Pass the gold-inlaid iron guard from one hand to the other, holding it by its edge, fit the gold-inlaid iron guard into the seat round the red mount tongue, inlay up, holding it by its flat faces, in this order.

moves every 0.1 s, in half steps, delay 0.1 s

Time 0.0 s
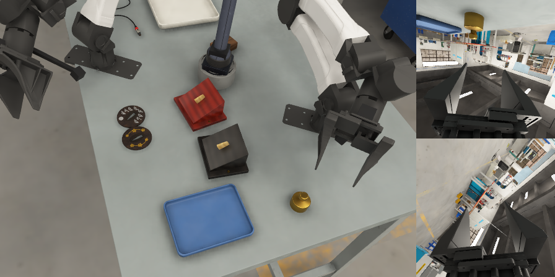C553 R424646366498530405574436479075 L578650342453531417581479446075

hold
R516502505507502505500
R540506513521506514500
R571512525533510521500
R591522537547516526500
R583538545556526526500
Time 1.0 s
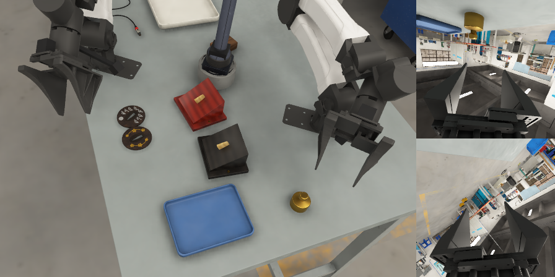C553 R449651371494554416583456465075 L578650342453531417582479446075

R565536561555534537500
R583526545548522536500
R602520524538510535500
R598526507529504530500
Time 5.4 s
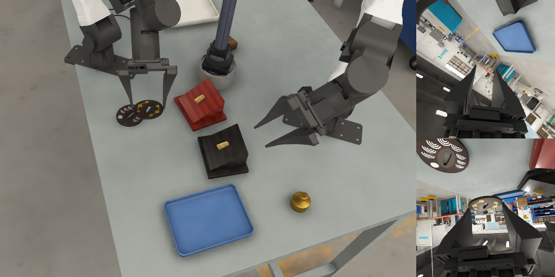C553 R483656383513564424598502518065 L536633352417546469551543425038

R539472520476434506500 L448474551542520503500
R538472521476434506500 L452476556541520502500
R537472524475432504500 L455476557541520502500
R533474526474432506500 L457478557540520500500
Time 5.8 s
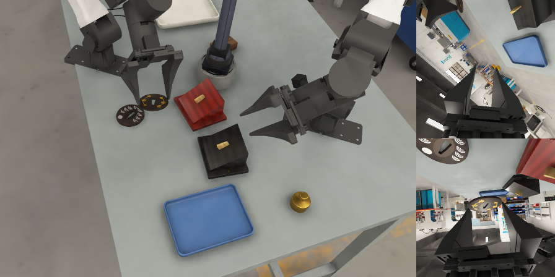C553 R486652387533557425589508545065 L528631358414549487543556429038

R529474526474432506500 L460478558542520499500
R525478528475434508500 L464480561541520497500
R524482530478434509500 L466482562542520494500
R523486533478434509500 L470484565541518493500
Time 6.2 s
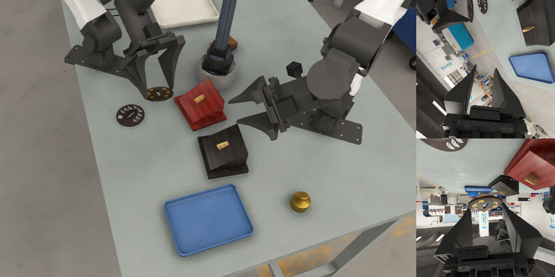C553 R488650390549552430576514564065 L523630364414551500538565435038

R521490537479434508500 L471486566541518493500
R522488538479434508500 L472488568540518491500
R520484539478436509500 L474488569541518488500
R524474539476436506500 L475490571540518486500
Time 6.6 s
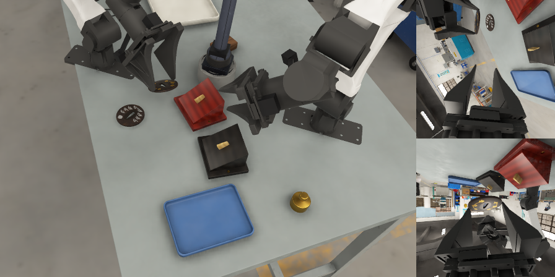C553 R490646394565547440557522579065 L519629371417553515536574443038

R526462538473436505500 L478490572537518485500
R525456537472436503500 L475490571537518488500
R526454538470436502500 L472488568533516490500
R526454538471434501500 L464492566531516491500
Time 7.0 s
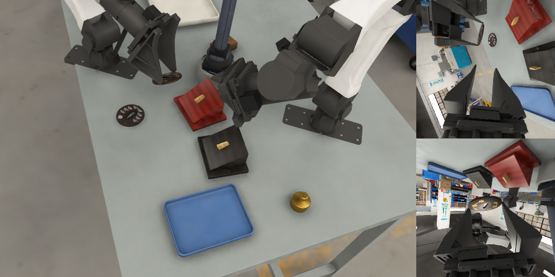C553 R493645399578545455533532589065 L515630381423555532536580452038

R527456536471434501500 L459502566526514489500
R524458530474440502500 L459516561521512489500
R520456521476448501500 L461530551515508490500
R516458514479458499500 L466536544512504492500
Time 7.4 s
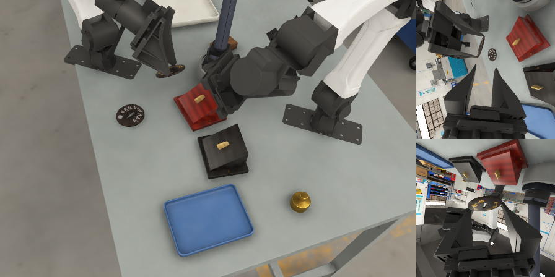C553 R495642402585543471511540591065 L511632391429555544538582457038

R512462505 L477540539509504491500
R510466502 L487542531506502490500
hold
hold
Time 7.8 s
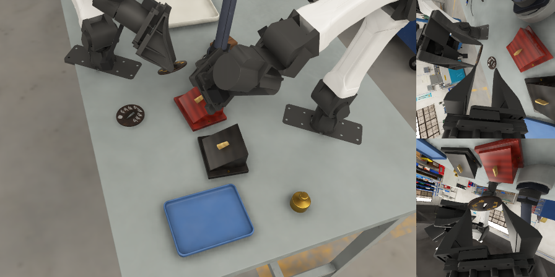C553 R495641403587544478502543590065 L508635396432555548539583459038

L494518501500498496500
hold
hold
L487510502495502503500
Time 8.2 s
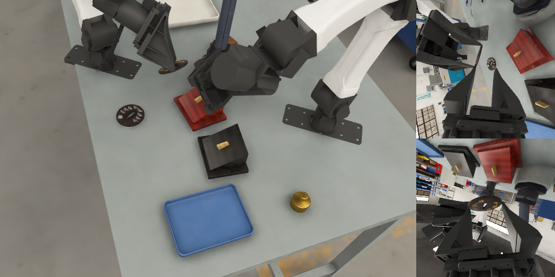C553 R495641403588543479500543590065 L508636396432555548539583460038

L472502507482506514500
L457492513478508522500
L445484519477508525500
L445492519
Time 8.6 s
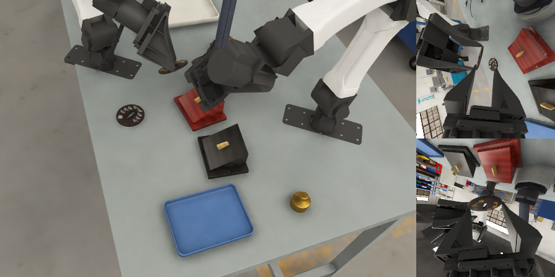C553 R495641403588543479500543590065 L506636398431555548534582455038

L454508519490502512500
L460522518496498504500
L469534518501498497500
L477540521502500495500
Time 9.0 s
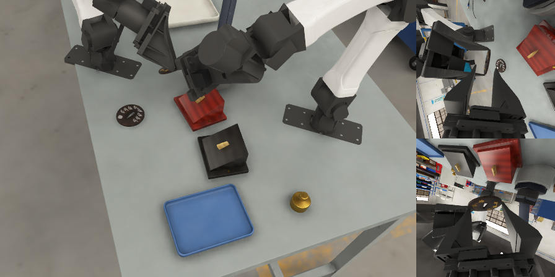C553 R495641403588543479500543590065 L501635401429552548527582450038

L487540518503500492500
L492534515
hold
hold
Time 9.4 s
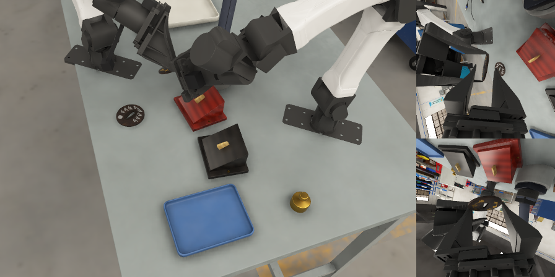C553 R495641403588543479500543590065 L499638404431553549528582450038

L496518502500498496488
hold
hold
hold
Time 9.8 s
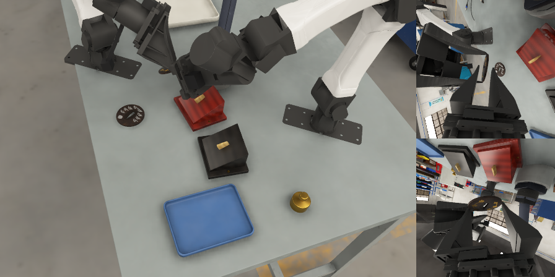C553 R495641403588543479500543590065 L499639404431553549528582450026

L496516502498498496474
hold
hold
hold
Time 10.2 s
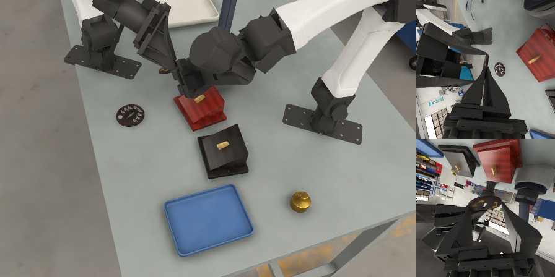C553 R495641403588544479500543590065 L499639404431554549528582450004

hold
hold
R505472497493496495510 L498514501
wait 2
R504474496 L499514503501500497500
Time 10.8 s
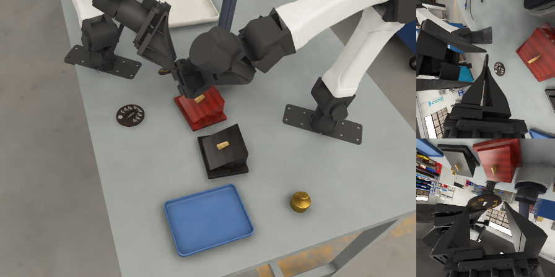C553 R495640403588543479500543590075 L498639404431554548529581450004

hold
R504476496
R497476504495494498500
R468472534498488505500
R438466558502488513500 L499508503502496499500
R416456547504498521500 L495496498505484502500
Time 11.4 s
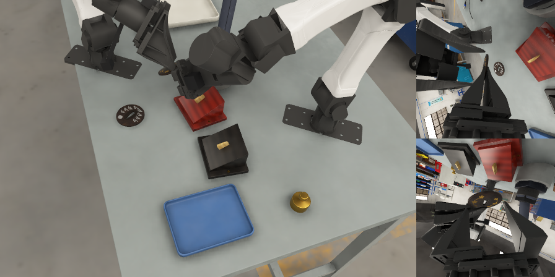C553 R494639403588544479499544590075 L498639404431554548529581450004

R416456529502508526500 L493486495511468504500
R438470525502502530500 L496484493514456506500
R463486528500492531500 L500480491517446507500
R484502531503484528500 L500482491519442506500
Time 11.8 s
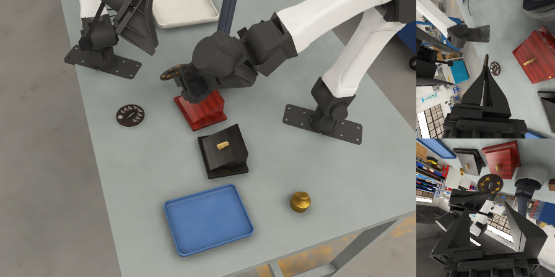C553 R484631405583549473500547588075 L499642404429555544536582455004

R494508528503482523500 L501490488520438503500
R497504520 L499498485521436501500
L501502484522436500500
L503502483522434500500
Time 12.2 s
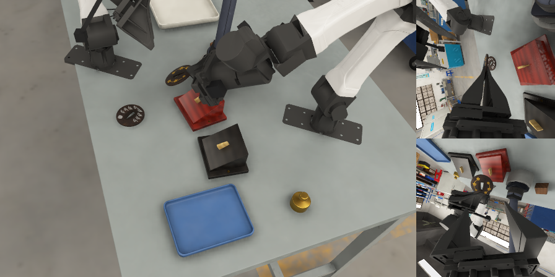C553 R483632409579558481488545589075 L503643403421554528548584474004

R494494501496498506500 L504502482522434500500
R496494500 L503502480523432502500
L503500480522436504500
L501494488519446511500
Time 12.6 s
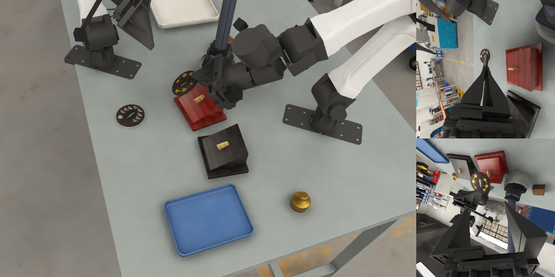C553 R483632409579559481488544589075 L505646403419556514556583492004

L502492499514460515500
L508504507512474514500
L512516510507484510500
L510516506
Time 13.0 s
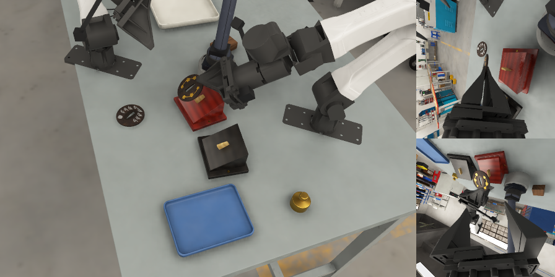C553 R483632409579559481488545589075 L508649404417556502556582509004

hold
hold
hold
L490484498497500513500
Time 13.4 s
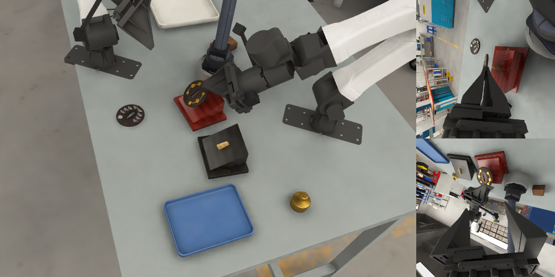C553 R483632409579559481488545589075 L511654405419558500558581511004

L495498498494502510500
L497510499492502506500
L502520499491502505500
L507528501495502498500
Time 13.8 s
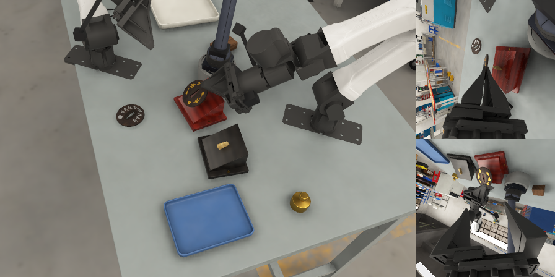C553 R483632409579559481488545589075 L511654404418558500557581510004

L511536504497502495500
L512536505500500491500
L513532507501500493500
L508524507
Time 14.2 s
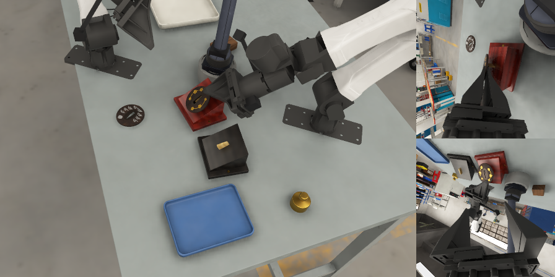C553 R483632409579559481488545589075 L512659404420560499560579510004

L506520508
L503514510502498495500
L499510512503500496500
L497504513502500499500
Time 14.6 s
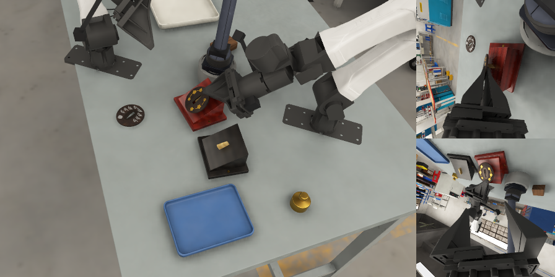C553 R483632409579559481488545589075 L512659405420560499560580510004

L496502513
L504510516502504495500
L514518520502506490500
L523526515503506487500
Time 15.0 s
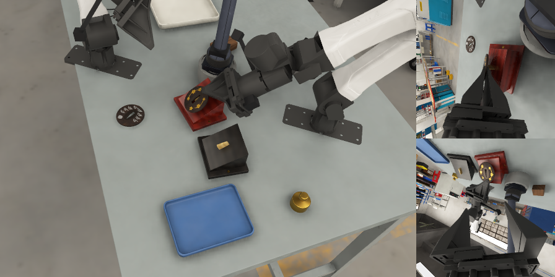C553 R483632409579559481488545589075 L511659406420560498560580510004

L533532512502506486500
L539534510
L539532507
L530520505504506494500
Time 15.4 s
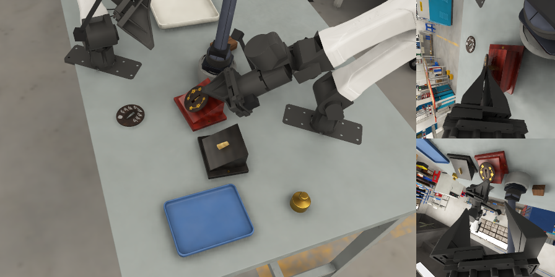C553 R483632409579559481488545589075 L512659406420560498559580510004

L520510503502504499500
L518520509503506496500
L517532512501506493500
L517536512
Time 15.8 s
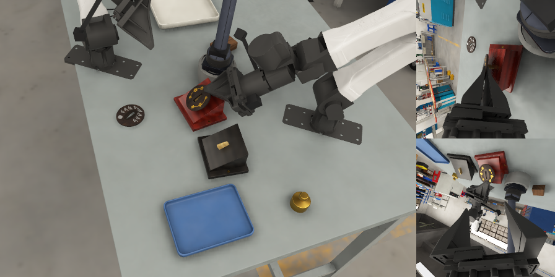C553 R483632409579559481488545589075 L513658405419558498558581510004

L517536512502506490500
hold
hold
L511518512502508490500
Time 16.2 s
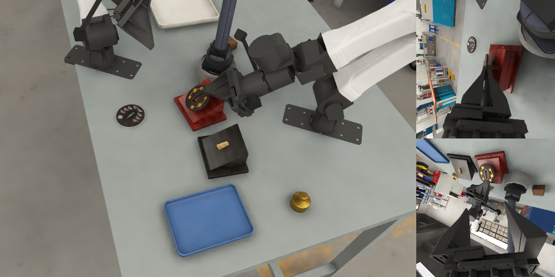C553 R483632409579559481488545589075 L512659406418558499557581510004

L504506516
L503504519500510491500
L503506519
L504506521500510491500
L503506519500510491500
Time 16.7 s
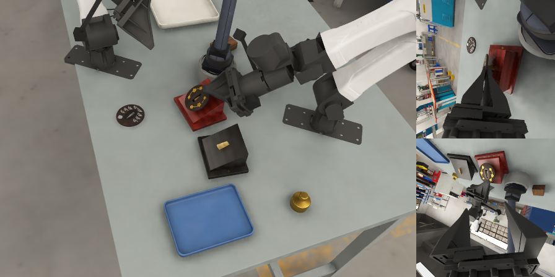C553 R483632409579559481488545589075 L512659407420559500559580509004

L502504517498508492500
L505508518498510492500
L513512516498510492500
L521514514
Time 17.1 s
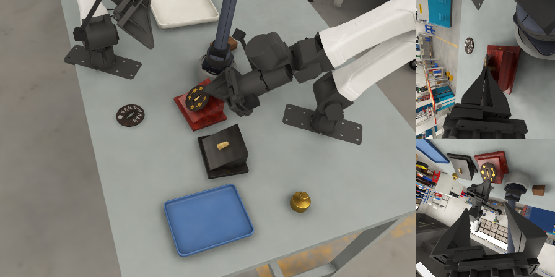C553 R483632409579559481488545589075 L512659407420560500560579508004

L524516512500508491500
L525514510501508493500
L517506507502506499500
L510500502502504504500
L506508499502502504500
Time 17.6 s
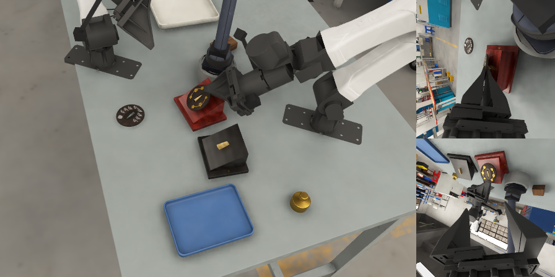C553 R483632409579559481488545589075 L513660407421561500561579508004

L506518499500502500500
L506522499
hold
hold
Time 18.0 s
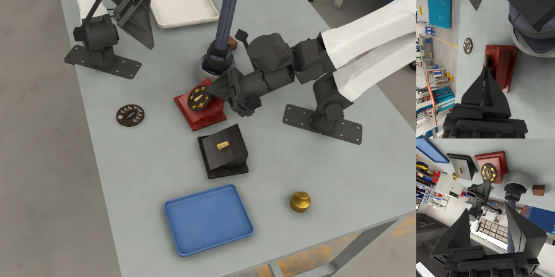C553 R483632409579559481488545589075 L513660407420560500560580508004

L508520498500502496500
hold
hold
L501508497500500500510
L496498497499500503514
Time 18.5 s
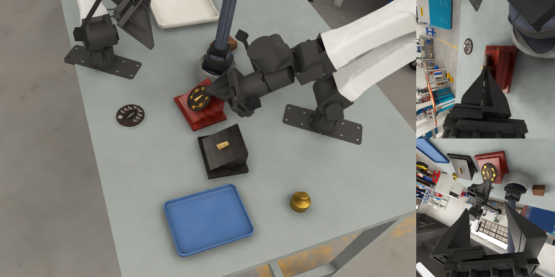C553 R483632409579559481488545589075 L513660407420560501560580508010

L500506496500500500500
L509514495500498496500
L516514496501498493500
L525512496500496491500
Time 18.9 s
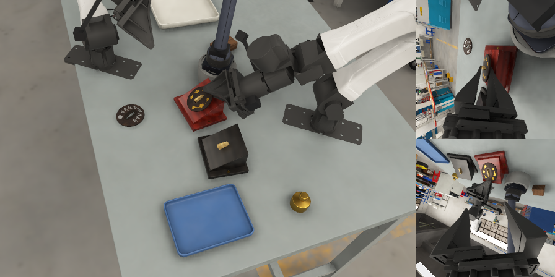C553 R483632409579559481488545589075 L513660407420560501560580508018

L532508497
L538504499
L543506501502498490500
L547508499502496486500
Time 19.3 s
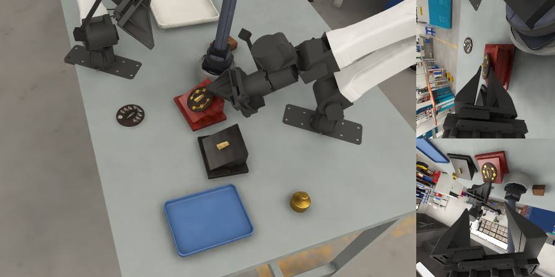C553 R483632409579559481488545589075 L516659407420560501560580508018

L545498500
L545482500
L539456498501498488500
L534426501499498494527
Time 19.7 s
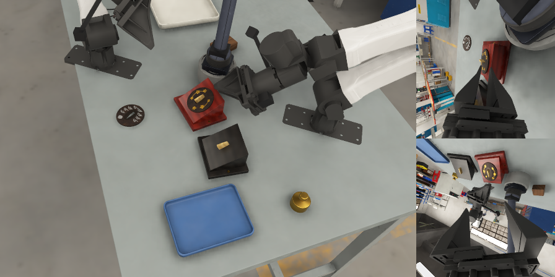C553 R483632409579559481488545589075 L521656407422562500562578509018

L525400501501498502500
L519388502499500507500
L514402502500500509500
L510424502501500506500
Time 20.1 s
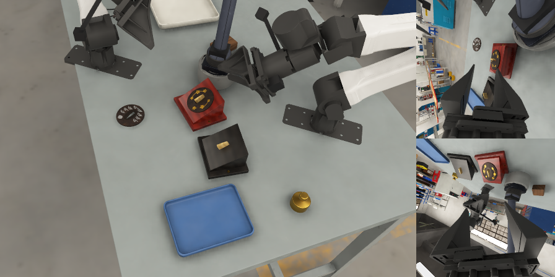C553 R483632409579559481488545589075 L522640407418557500557582509045

L508454503
hold
hold
L506490504
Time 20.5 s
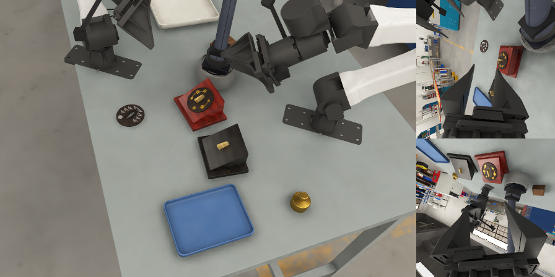C553 R483632409579559481488545589075 L523635407417556500556583509045

hold
hold
hold
L501486502501498502500
hold
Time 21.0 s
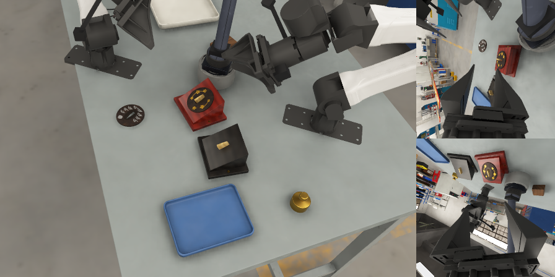C553 R483632409579559481488545589075 L523636407418557500557582509045

hold
hold
hold
hold
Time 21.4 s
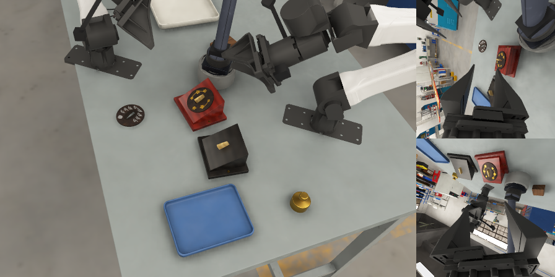C553 R483632409579559481487545589075 L523636407418557500557582509045

hold
hold
hold
hold
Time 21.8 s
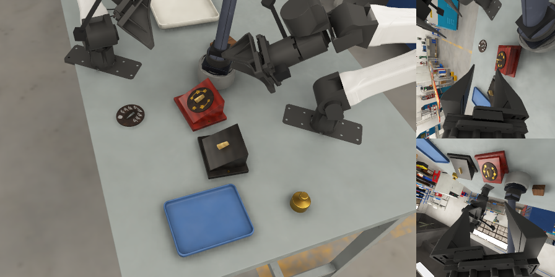C553 R483632409579559481487545589075 L523636407418557500557582509045

done
